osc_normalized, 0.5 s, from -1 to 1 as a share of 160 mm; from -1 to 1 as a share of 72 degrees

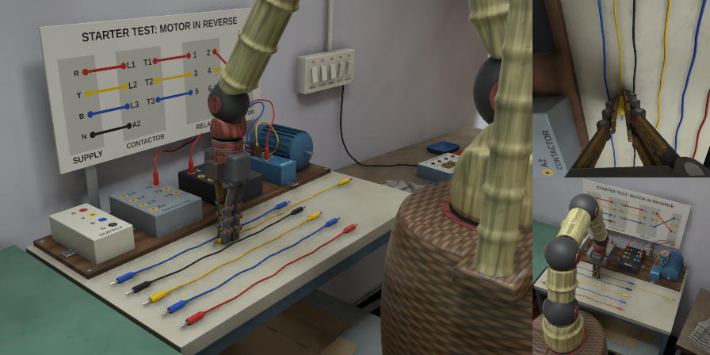R 563 88 20, 0 7 -100, -100 0 0, 11. Base. Camera -239 847 561, 63 -69 -35, -74 -67 -1

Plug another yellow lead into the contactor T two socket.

[0.038, 0.018, 0.421, -0.143, 0.061, 0.132, 1.00, 0.000, 0.000, 0.000]
